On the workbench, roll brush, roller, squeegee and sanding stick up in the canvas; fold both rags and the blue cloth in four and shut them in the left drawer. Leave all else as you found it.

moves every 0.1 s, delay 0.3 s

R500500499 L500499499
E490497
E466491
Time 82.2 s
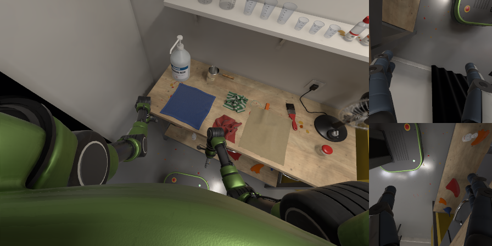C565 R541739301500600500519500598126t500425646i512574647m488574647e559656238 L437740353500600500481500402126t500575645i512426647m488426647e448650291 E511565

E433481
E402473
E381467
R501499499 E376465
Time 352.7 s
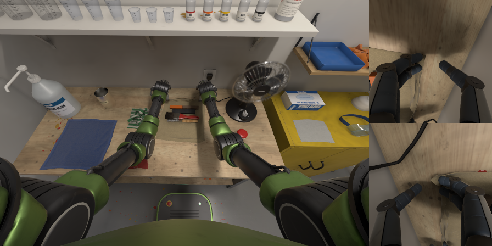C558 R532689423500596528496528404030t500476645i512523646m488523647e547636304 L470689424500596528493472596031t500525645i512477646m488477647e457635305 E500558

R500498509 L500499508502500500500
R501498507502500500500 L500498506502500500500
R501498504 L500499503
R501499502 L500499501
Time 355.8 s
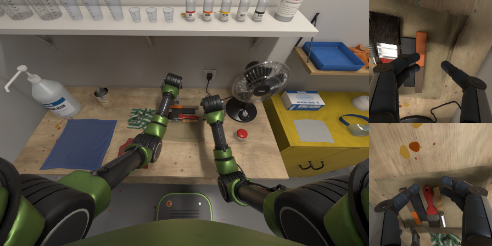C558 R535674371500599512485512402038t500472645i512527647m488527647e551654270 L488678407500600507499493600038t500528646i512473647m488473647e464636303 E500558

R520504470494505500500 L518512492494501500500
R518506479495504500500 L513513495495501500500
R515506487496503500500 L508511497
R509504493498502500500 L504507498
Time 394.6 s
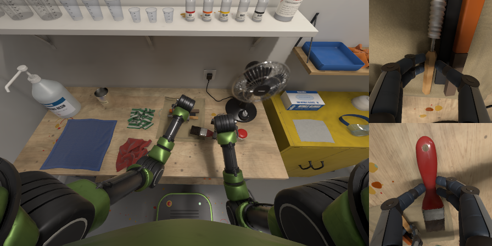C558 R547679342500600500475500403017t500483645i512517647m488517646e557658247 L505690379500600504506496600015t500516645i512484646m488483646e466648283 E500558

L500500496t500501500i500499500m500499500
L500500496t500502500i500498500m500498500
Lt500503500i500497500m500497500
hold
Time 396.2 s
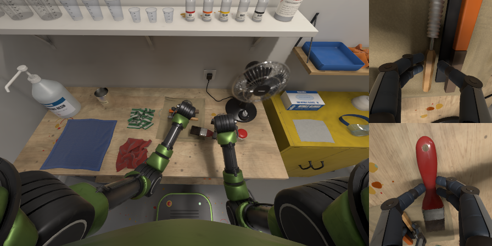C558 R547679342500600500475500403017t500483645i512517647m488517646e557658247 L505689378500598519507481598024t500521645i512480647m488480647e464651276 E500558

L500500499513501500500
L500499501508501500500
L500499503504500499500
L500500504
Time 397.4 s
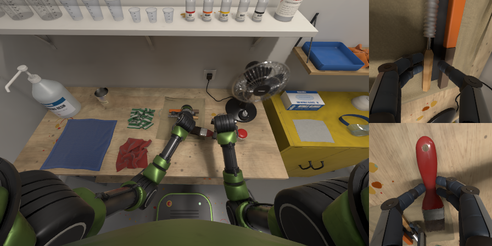C558 R547679342500600500475500403017t500483645i512517647m488517646e557658248 L505689380500590544507456590025t500522646i512479647m488479647e460655266 E500558

Lm500499499
L499496499t500501500i500499500m500498499
R500499500 L499491497498499500500
R499498502500499501500 L496484498494498500500m500499500
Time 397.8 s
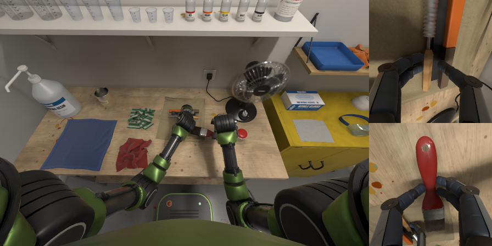C558 R547679342500600500475500403017t500483645i512517647m488517646e557658247 L505689380500590544507456590026t500522646i512479647m488479647e460655266 E500558

R498498503 L491479502491497499500
R496498504 L485478507490497499500
R495499505500499500500 L481481511490498499500
R493499505 L477483513491498499500
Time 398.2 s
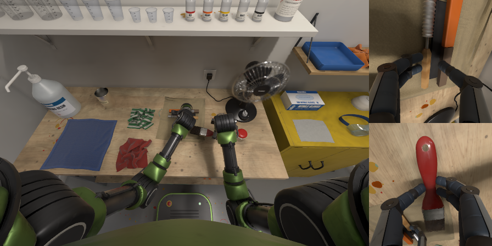C558 R547679343499600500476500403017t500483645i512517647m488517646e557658248 L504685380500592540506460591028t500523646i512478647m488478646e460655267 E500558

R492499506 L475486515492498500500
R490498507501499500500 L475489516493498500500
R489499510501498500500 L474492517493498500500
R487499513500497500500 L474495517494498499500
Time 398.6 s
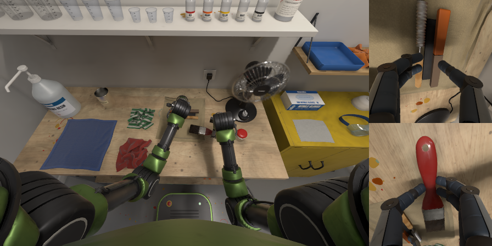C558 R545679345499600500477499403017t500483645i512517647m488517646e556658250 L498679384500596529503471596028t500523646i512478647m488478646e461652274 E500558

R484499517500497500500 L474497518496497499500
R481498521500497500500 L475499518497497499500
R480499523 L475499518498497500500
R480499523501497500500 L476499518498497500500
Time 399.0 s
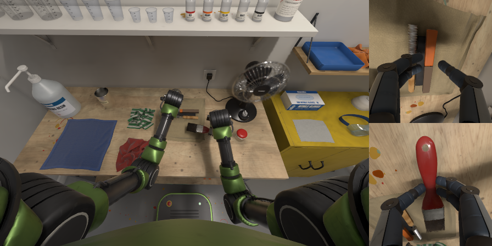C558 R541679349499600500479500402017t500483645i512517647m488517646e555658254 L489677390500598521500479598028t500523646i512478647m488478646e461650282 E500558

R480499523 L477499518
R480499523501497501500 L478499517499498500500
R480499523500498501500 L479498517499498500500
R480499523500498500500 L480499517499497499500
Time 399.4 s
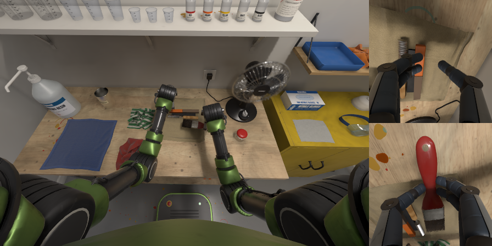C558 R534679357500600500482500402017t500483645i512517647m488517646e553656262 L480677396500598518496482598028t500523646i512478647m488478646e459647287 E500558

R480498523500498500500 L480499518498497499500
R479498522501497500500 L481499518498497500500
R479499522501497500500 L483498519498497500500
R479500521500497500500 L486499518
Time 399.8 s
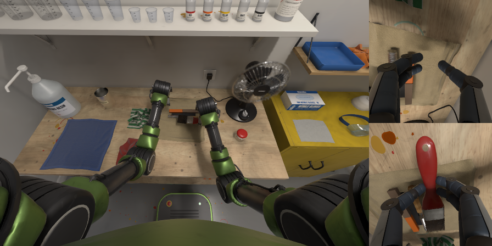C558 R527679366500600500485500401017t500483645i512517647m488517646e550654270 L473677403500599516493484598028t500523646i512478647m488478646e457644293 E500558

R479501521500497501500 L489500517500498500500
R478503520500497501500 L490502516
R477505520 L492504515
R479506518501498500500 L494505514500499500500
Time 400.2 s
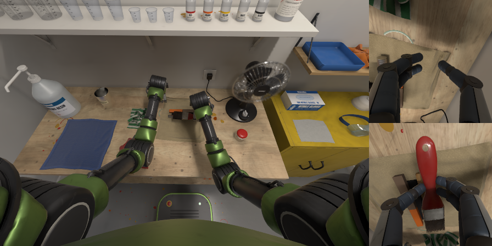C558 R520679374500600500488500401017t500483645i512517647m488517646e546651278 L467677410500599514490486599028t500523646i512478647m488478646e456640299 E500558

R481507516501498500500 L495506511
R485506512501497500500 L497505509
R488505508 L498504505
R493503505 L499502503
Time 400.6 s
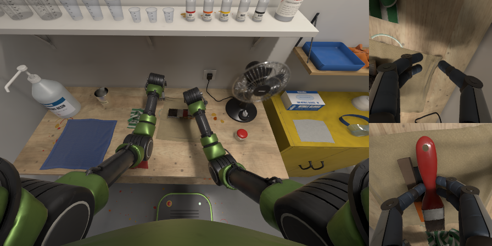C558 R512681381500600500491500400017t500483645i512517647m488517646e542648284 L464678415500599514489486598028t500523646i512478647m488478646e455636304 E500558

hold
R499499500
L501499499
hold
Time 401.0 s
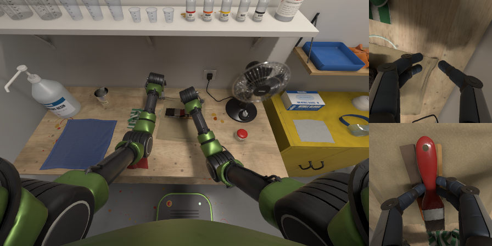C558 R508683384500600500493500400017t500483645i512517647m488517646e540646287 L464680417500599514489486598028t500523646i512478647m488478646e455634306 E500558

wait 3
R501499499
L501498499
hold
hold
R502500500
R502502500
R502503500
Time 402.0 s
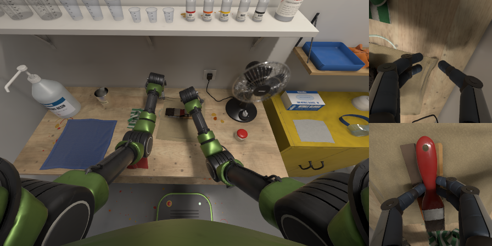C558 R508683384500600500493500400017t500483645i512517647m488517646e540646288 L464680418499599514489486598028t500523646i512478647m488478646e455634306 E500558

R502503500
R502504499499500500500
R502503499
R502502499
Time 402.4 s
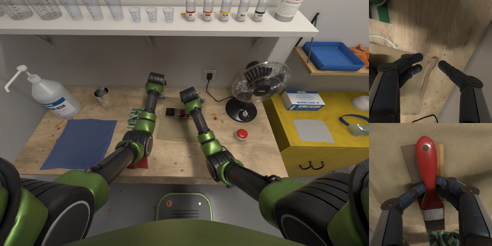C558 R508684384500600500493500400017t500483645i512517647m488517646e540646288 L464680418499599514489486598028t500523646i512478647m488478646e455634306 E500558

hold
hold
hold
R500499499501500500500
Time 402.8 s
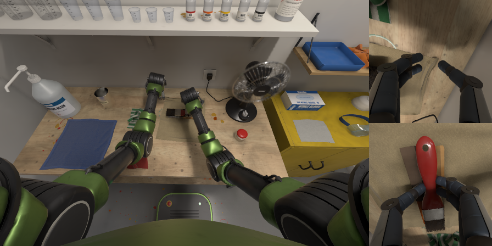C558 R509686385500600499493499400017t500483645i512517647m488517646e540645288 L464680418499599514489486598028t500523646i512478647m488478646e455634306 E500558

hold
hold
R499499499t500516494i500486495m500487496
Rt500506499i500495499m500496499
R499499499501500499500t500499500i500501500m500501500
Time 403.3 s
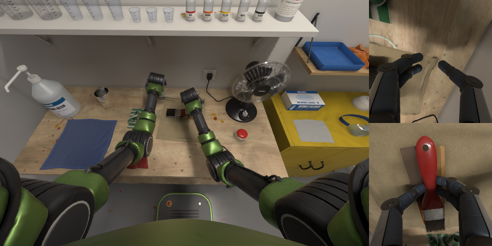C558 R509686385500600500493500400017t500483645i512517647m488517646e540646288 L464680418499599514489486598028t500523646i512478647m488478646e455634306 E500558

Rt500498500i500502500m500502500
Rt500497499i500503499m500503499
Rt500497499i500503499m500503499
Ri500503500
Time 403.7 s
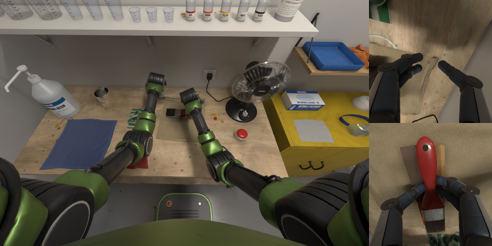C558 R509686385500600501493501400020t500481645i512519648m488519647e540646288 L464680418499599514489486598028t500523646i512478647m488478646e455634306 E500558

Rt500498500i500503500
Rt500499501
Rt500499501i500501500
R501495499m500500501 L500500499500499499500
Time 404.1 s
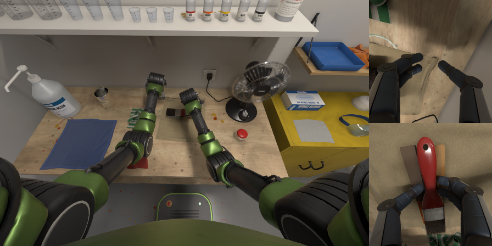C558 R509686385501600501493501400026t500478644i512522647m488522646e540646288 L464680418499599514489486598028t500523646i512478647m488478646e455634307 E500558

R501489499499500501500 L501500498
R504484502 L502501498
R508483505500500501500i500499500 L503501498
R513486509 L503501499499501500500
R516490513502501500500 L504500500
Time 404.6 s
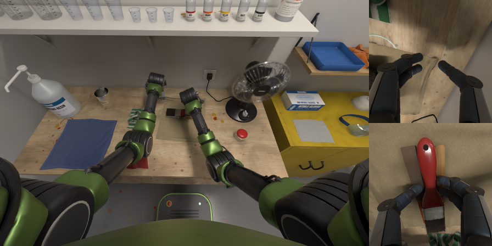C558 R509684385500600501493501400028t500477645i512523647m488522647e540646288 L464680418500599514488486598028t500523646i512478647m488478646e455634307 E500558

R517493516 L504500500498501500500
R518495517 L504500499
R518496518501500500500 L503499499499501500500
R518497518502500500500 L504499499499501500500
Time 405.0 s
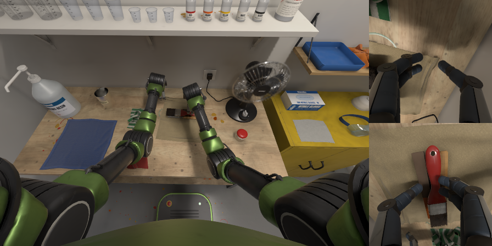C558 R512679388500600501493501400028t500477645i512522647m488522647e541644290 L465681418500599513489487598028t500523646i512478647m488478646e456634307 E500558

R517498518 L504500499498501500500
R517499518501500500500 L505501500498501500500
R517501519500500500500 L505501500498501500500
R516502519 L506501500498502500500
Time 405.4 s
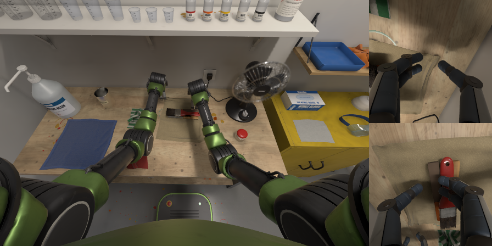C558 R519678394500600502493502400028t500477645i512522647m488522647e542642294 L466681418501599511490489599028t500523646i512478647m488478646e456633308 E500558

R516502520500499500500 L507502499498502500500
R515503519 L507502499498502500500
R515503520500499500500 L507502499
R514504520 L507503499498502500500
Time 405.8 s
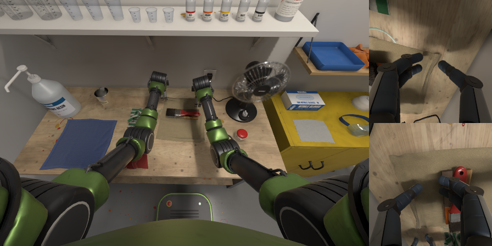C558 R524679401500600503493503400028t500477645i512522647m488522647e544639299 L468682418501600509491491599028t500523646i512478647m488478646e457631310 E500558

R513506520499500500500 L507504499497502500500
R511509519 L506505500497502500500
R508512515499499500500 L505506500497501500500
R505513510499499500500 L503506499497501500500
